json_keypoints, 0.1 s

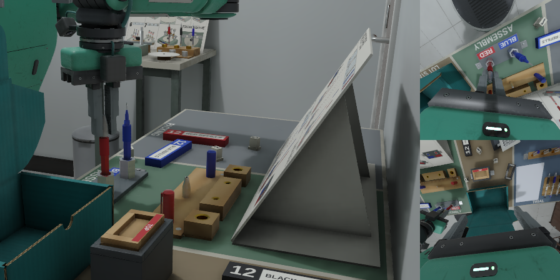R 442 -409 1140, 0 0 -100, 0 -100 0, 110. L 394 -152 937, 0 1 -100, 62 78 1, 12. Camera 737 -879 1156, -22 93 -28, 97 25 4
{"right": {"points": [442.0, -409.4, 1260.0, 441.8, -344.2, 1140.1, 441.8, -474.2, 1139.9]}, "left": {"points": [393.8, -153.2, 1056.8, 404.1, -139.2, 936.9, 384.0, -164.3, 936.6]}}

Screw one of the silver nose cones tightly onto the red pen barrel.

{"right": {"points": [442.2, -409.1, 1259.9, 442.1, -344.0, 1139.9, 442.1, -474.0, 1139.8]}, "left": {"points": [394.5, -152.6, 1054.9, 403.4, -148.5, 934.9, 384.8, -155.9, 934.9]}}
